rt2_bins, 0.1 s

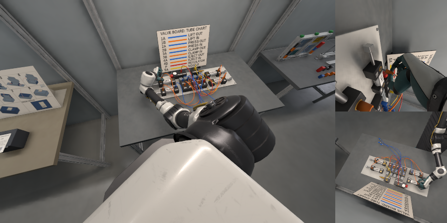R 529 -488 75, -27 -72 -64, 94 -35 0, 2, tips 18 34 106, 19 57 108, 6 45 62, -10 43 56, -22 42 50. Base. Head -45 60. Camera 41 -51 695, 35 -35 -87, -71 -71 0

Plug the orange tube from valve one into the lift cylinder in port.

0 128 129 127 128 128 128 255 128 128 128 128 128 128 128 128 128 128 128 128 128 128 128 128 128 128 128 128
